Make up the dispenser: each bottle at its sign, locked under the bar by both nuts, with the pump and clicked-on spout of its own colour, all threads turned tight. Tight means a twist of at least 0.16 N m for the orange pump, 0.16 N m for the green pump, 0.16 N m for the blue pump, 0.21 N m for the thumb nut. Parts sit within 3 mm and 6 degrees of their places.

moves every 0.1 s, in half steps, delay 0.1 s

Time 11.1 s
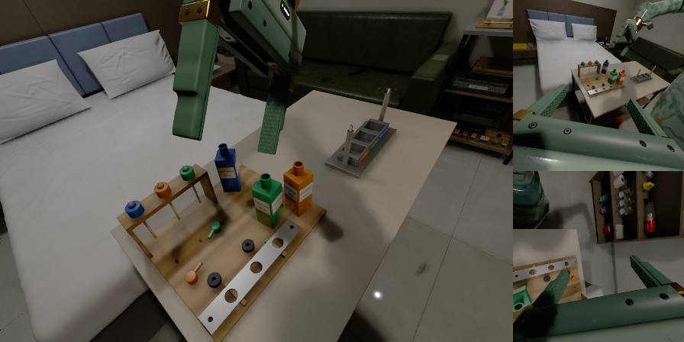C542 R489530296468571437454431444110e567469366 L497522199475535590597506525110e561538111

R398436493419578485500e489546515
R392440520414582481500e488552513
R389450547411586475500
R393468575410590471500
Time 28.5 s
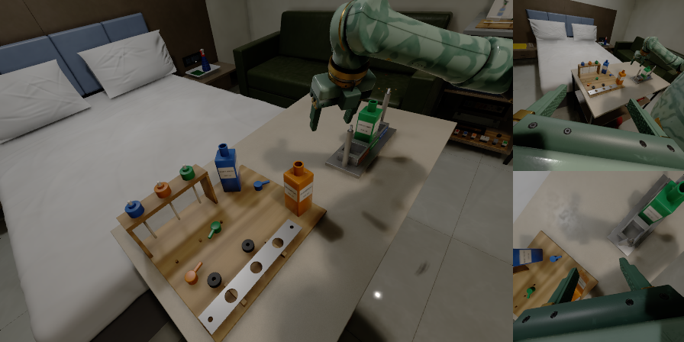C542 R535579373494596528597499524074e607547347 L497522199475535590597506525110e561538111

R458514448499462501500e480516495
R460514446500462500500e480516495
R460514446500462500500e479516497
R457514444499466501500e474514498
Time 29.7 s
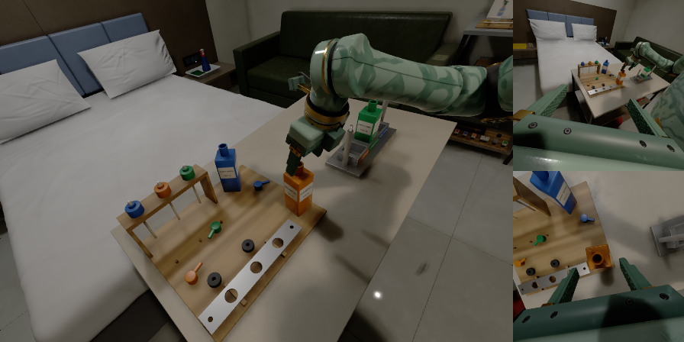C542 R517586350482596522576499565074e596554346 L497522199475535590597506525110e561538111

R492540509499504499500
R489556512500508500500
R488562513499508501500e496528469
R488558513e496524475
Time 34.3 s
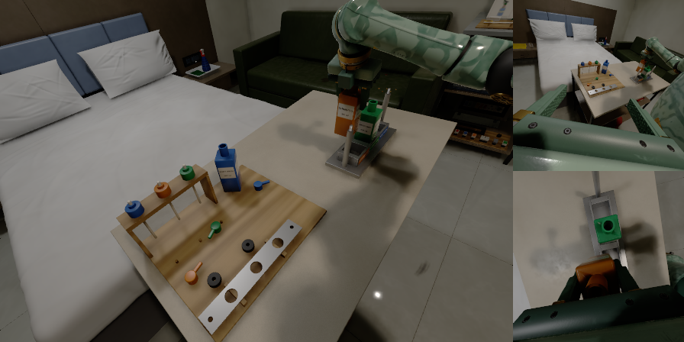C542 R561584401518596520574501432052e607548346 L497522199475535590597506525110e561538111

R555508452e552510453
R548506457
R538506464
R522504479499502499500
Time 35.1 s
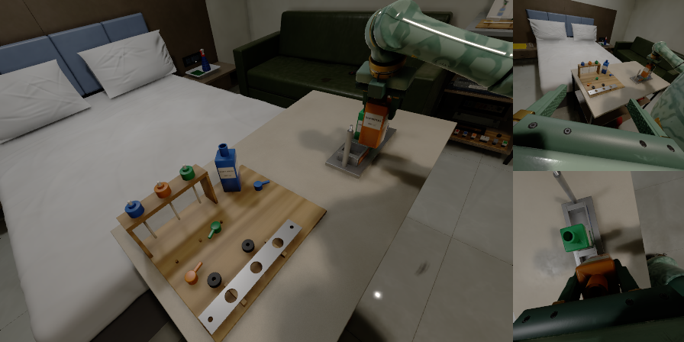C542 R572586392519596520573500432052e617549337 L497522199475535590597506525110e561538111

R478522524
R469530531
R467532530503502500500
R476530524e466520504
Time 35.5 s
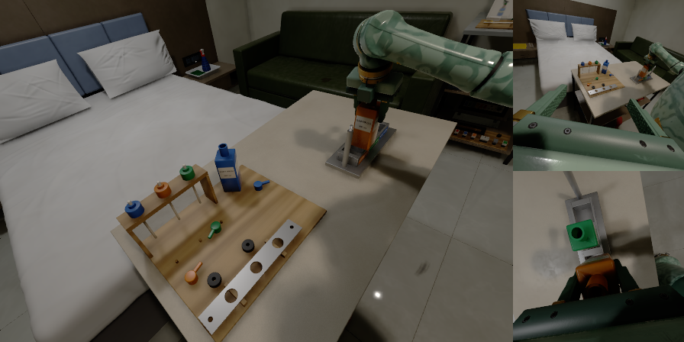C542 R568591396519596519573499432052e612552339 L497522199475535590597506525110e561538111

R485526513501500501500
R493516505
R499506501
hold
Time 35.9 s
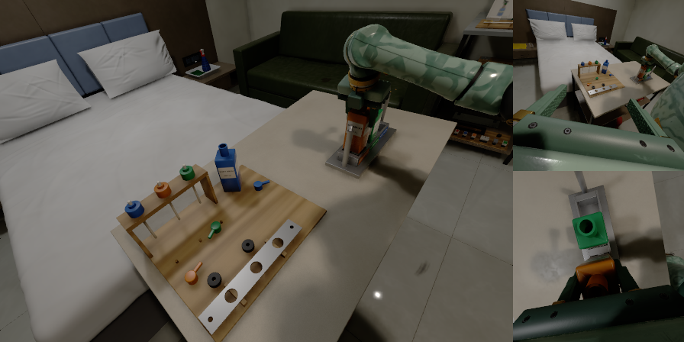C542 R565595399519596520573500431052e607554339 L497522199475535590597506525110e561538111

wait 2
R501502499
R501506499
R501508499
R500508500
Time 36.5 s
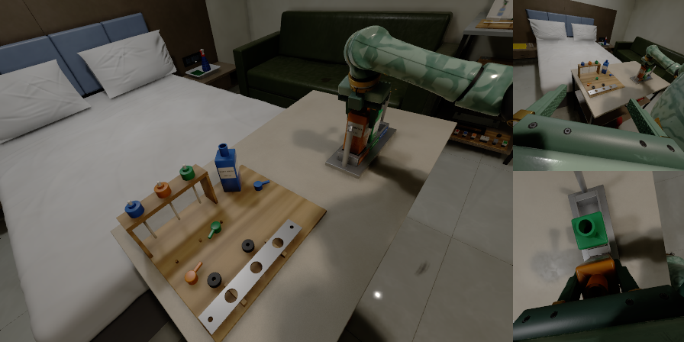C542 R565596399519596520573500431052e607555339 L497522199475535590597506525110e561538111

R500508500
R500510500
R500510500
R501510501
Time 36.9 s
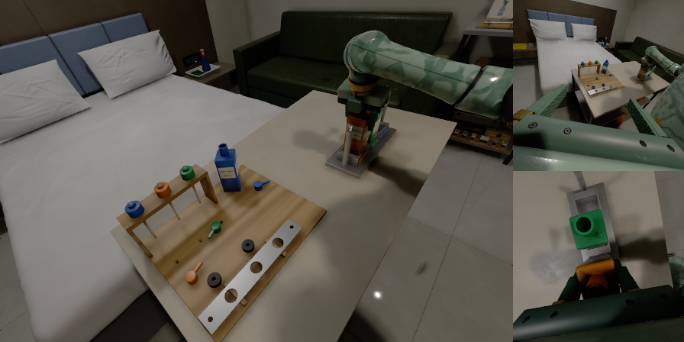C542 R565598399519596520573500431052e607555339 L497522199475535590597506525110e561538111

R500510500
R501510499
R500510500
R500510500
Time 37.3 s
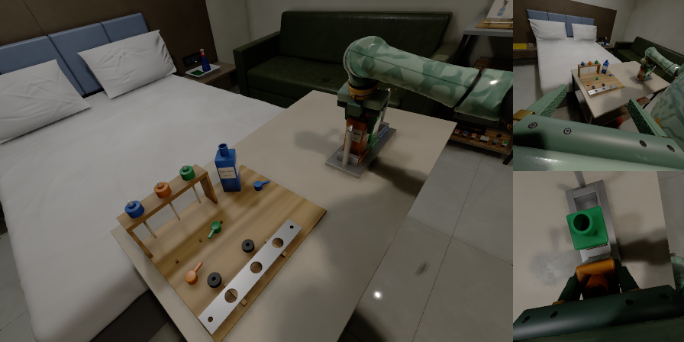C542 R565601399519596520573500431052e607556338 L497522199475535590597506525110e561538111

R500510500
R500512500
R500512500
R500510500
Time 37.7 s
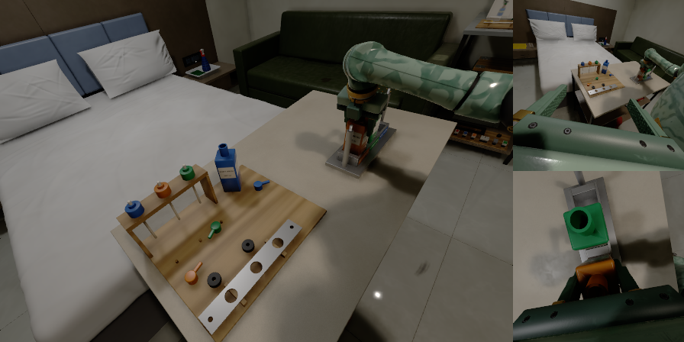C542 R565603399519596520573500431052e606556337 L497522199475535590597506525110e561538111

hold
hold
R501502499500498500510
R501502499500498500506
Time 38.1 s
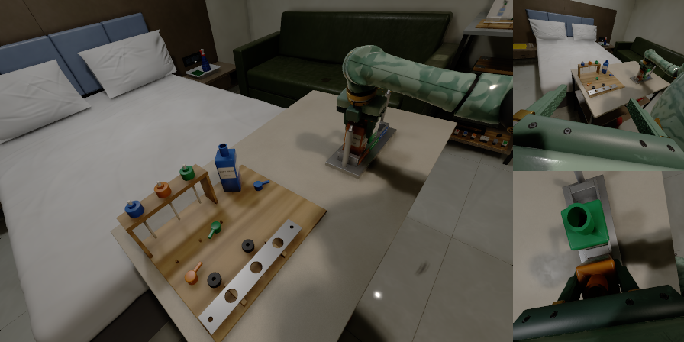C542 R565604399519596520573500431052e606556337 L497522199475535590597506525110e561538111

hold
hold
R500494500
R497478497
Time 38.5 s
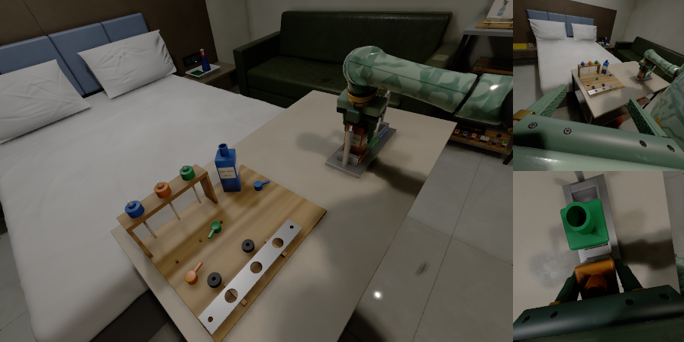C542 R565604399519596520573500432058e607556337 L497522199475535590597506525110e561538111

R491460492
R488442486e498494509
R487428485e501484517
R485422484e519454539
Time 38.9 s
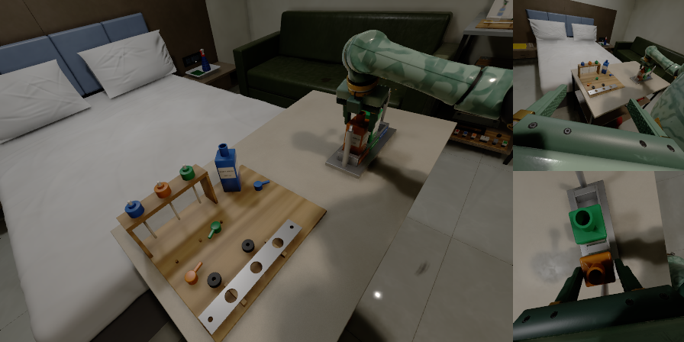C542 R563595397519596521573500432058e607555338 L497522199475535590597506525110e561538111

R484422482e528430553
R475422483499496499500e518424557
R460422485499488499516e501430555
R434440489499478499500
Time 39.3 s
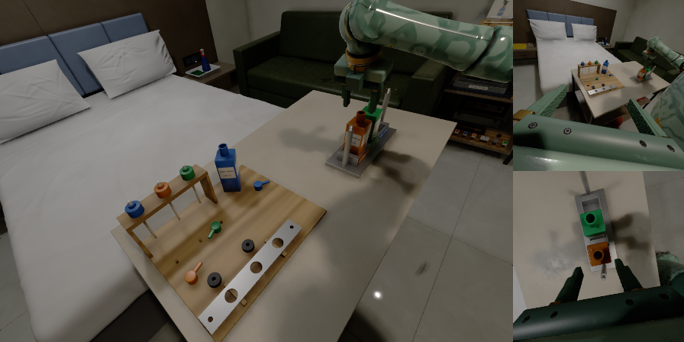C542 R557577393518596522576500435072e610540350 L497522199475535590597506525110e561538111

R409462495499468499500
R398486501499464499500
R393500504499462501500
R392510502500462503500e425498526
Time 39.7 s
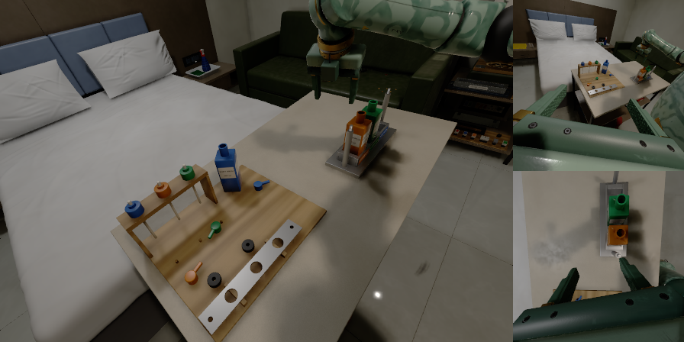C542 R540572393515596525588499452074e601535358 L497522199475535590597506525110e561538111

R392514499501462501500e425496523
R393516492501462501500e424498517
R393518486499464501500e423496513
R393518480499472501500e420486513
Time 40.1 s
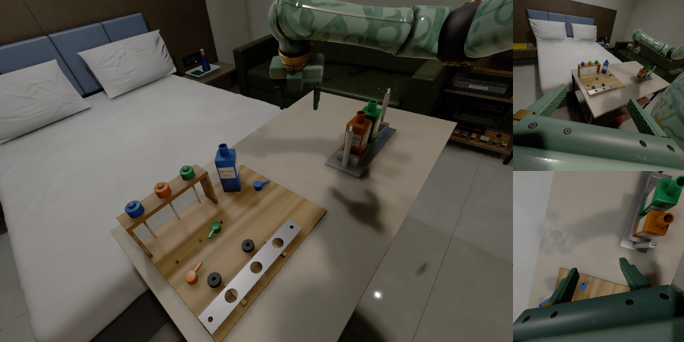C542 R514576392507596527598499480074e581534364 L497522199475535590597506525110e561538111

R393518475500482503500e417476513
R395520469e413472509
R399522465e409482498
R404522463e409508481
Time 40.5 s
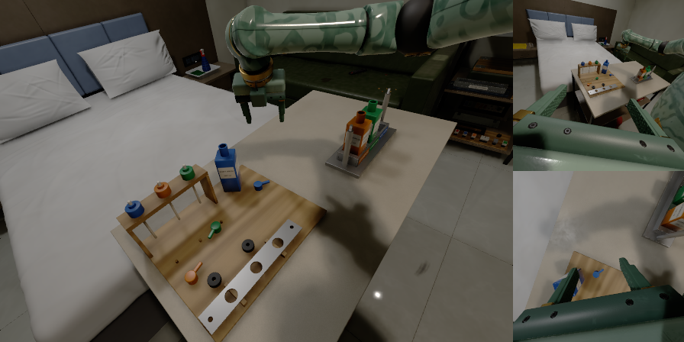C542 R493580386505596528599499488074e563529366 L497522199475535590597506525110e561538111

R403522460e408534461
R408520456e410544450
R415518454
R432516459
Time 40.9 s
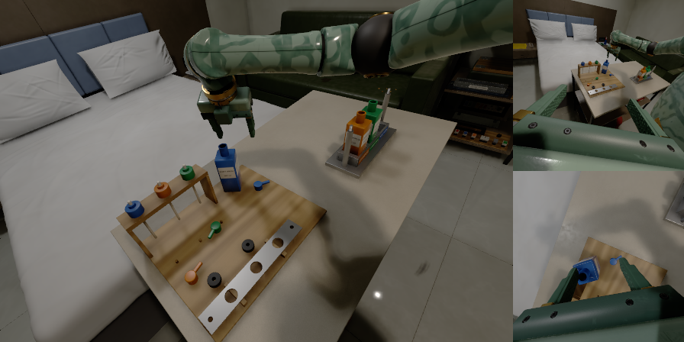C542 R477584379505596528599499488074e548534360 L497522199475535590597506525110e561538111

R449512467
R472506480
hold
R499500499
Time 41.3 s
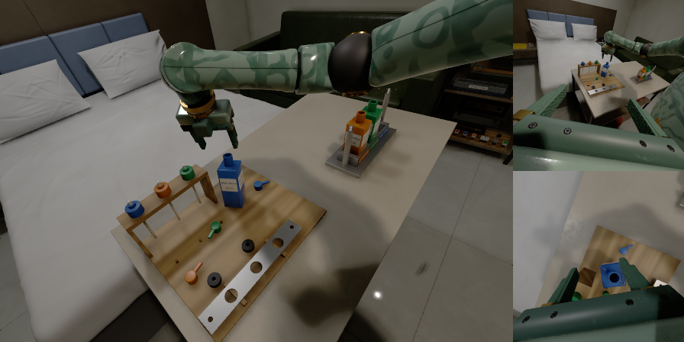C542 R468586374504596528599499488074e538538352 L497522199475535590597506525110e561538111

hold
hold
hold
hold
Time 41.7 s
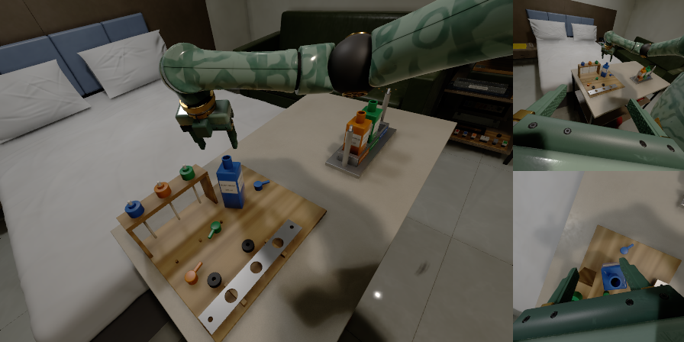C542 R467586374504596528599500488074e538538352 L497522199475535590597506525110e561538111

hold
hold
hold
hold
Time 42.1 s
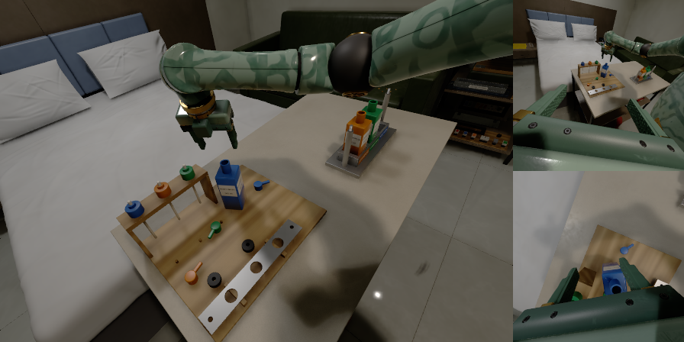C542 R467586374504596528599500488074e538538352 L497522199475535590597506525110e561538111

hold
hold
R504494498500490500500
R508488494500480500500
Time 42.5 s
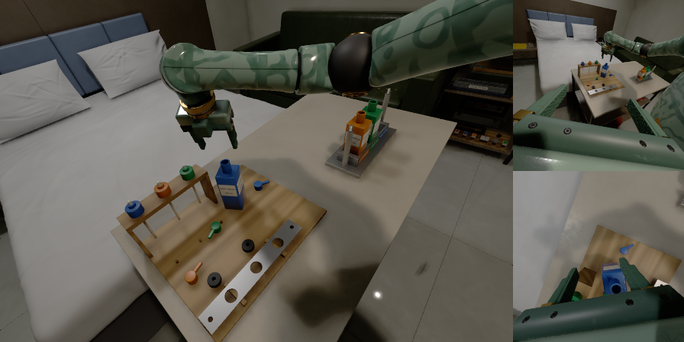C542 R468586374503596528600500491074e538538352 L497522199475535590597506525110e561538111

R508484494500472500500
R507486493500466500500
R504490493500462500500
R504490493500462500500
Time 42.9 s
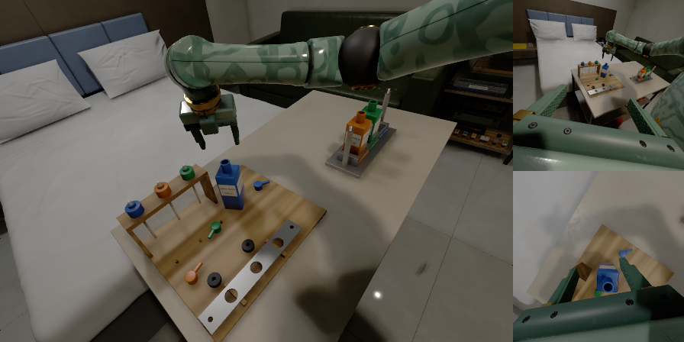C542 R469583372496596528599500514074e543536356 L497522199475535590597506525110e561538111

R507492493499462499500
R507492493499462499500
R507492493500462500500
R508494491500462500500e525496512
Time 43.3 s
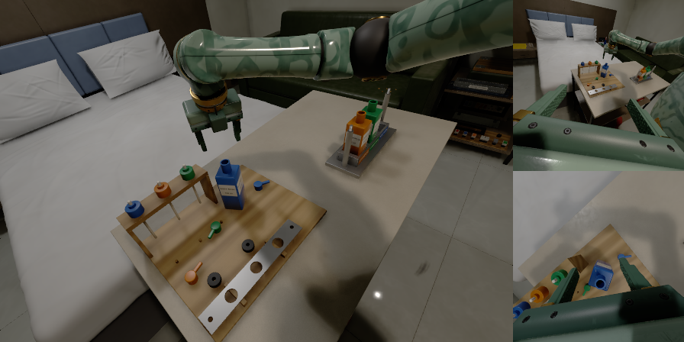C542 R470581371489596526591499541074e548534359 L497522199475535590597506525110e561538111

R509496490500462500500e526498510
R508496491500462500500
R508498491500462500500
R508502488500462500500
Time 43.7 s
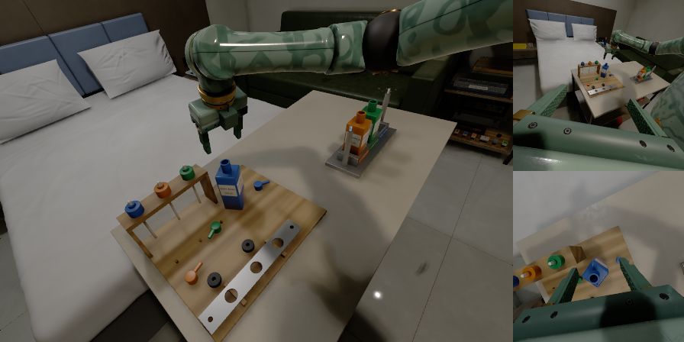C542 R472581369482596522576499565074e553533362 L497522199475535590597506525110e561538111

R508502488500462500500
R508502488500462500500
R508504491499462499500
R508506491499462499500e518508501
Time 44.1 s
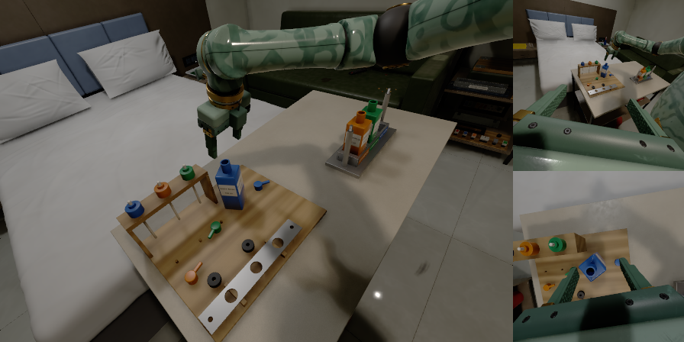C542 R473582366478596516555499583074e558532363 L497522199475535590597506525110e561538111

R508508491500460500500
R507510490500460500500
R507508490500462500500
R508508491500464500500
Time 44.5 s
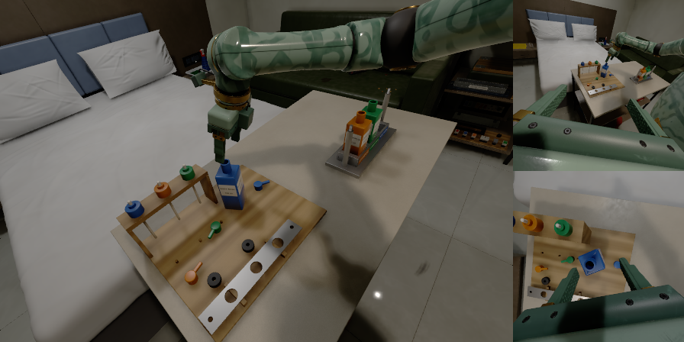C542 R474583365474596510533499595074e560534363 L497522199475535590597506525110e561538111

R508510491500470500500
R507512493500478500500
R504508496500488500500
R503504497
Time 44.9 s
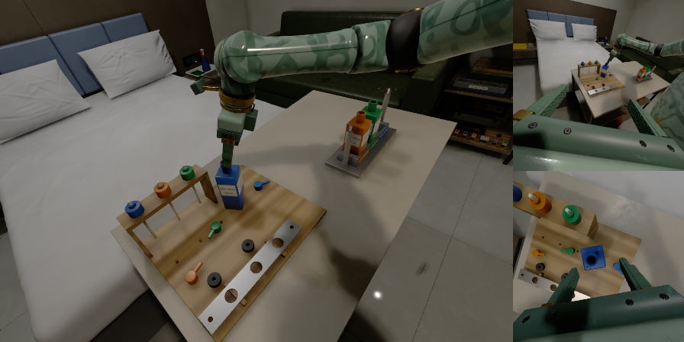C542 R476586363473596504513499599074e563535363 L497522199475535590597506525110e561538111

hold
hold
R494518497500502500500
R487538493500504500500
